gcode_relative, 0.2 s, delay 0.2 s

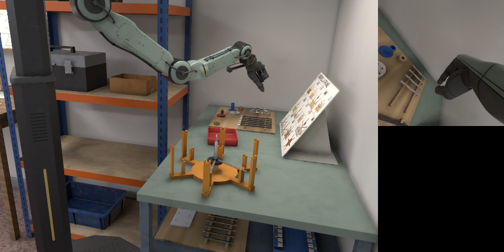R 914 92 156, 44 -25 -86, 67 73 13, 0, tips 19 43 148, 22 70 151, 8 53 90, -13 48 80. Base. Camera -109 -1154 470, 42 85 -32, 90 -43 3

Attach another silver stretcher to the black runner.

G91 G1 X0.1 Y0.1 Z-18.7
